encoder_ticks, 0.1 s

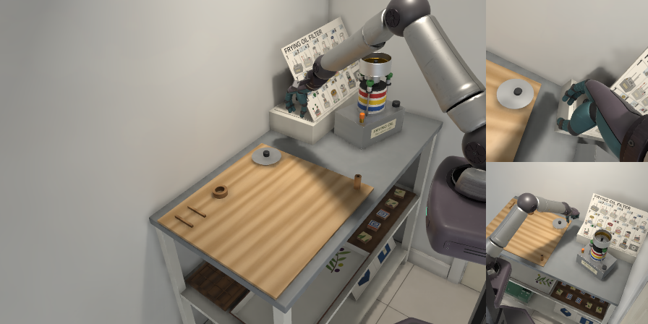R joints 38 54 3 75 8 13 -16, 626 -372 1038, 2 -3 -100, 88 -47 3, 36, tips 15 21 124, 24 73 125, 7 72 125, -10 40 66, -21 39 59. Torso joints 836. Base. Camera 198 854 1769, 39 -71 -59, -90 -42 -8
2475,2658,2083,2898,2142,2197,1865,36,15,21,124,24,73,125,7,72,125,-10,40,66,-21,39,59,836,0,0,2048

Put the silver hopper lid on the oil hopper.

2442,2731,2110,2844,2133,2181,1850,36,15,21,124,24,73,125,7,73,125,-10,40,66,-22,40,59,836,0,0,2048
